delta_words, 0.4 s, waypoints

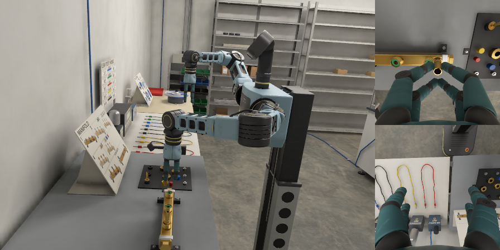R 28 339 1577, 0 100 0, 0 0 -100, 112, tips 19 -66 131, 19 66 131, -19 66 131, -19 -66 131. L -29 512 981, -1 100 1, -3 -1 100, 11, tips 19 14 131, 19 -13 131, -19 -4 131, -19 7 130. Base. Camera 639, 2 30 95, 100 -7 0

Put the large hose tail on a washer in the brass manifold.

R right 0 tipaway 0 L right 30 up 4 near 98 tipnear 1 tipright 1 close 11t500493498i500512496m500512494r500488494 B500500500
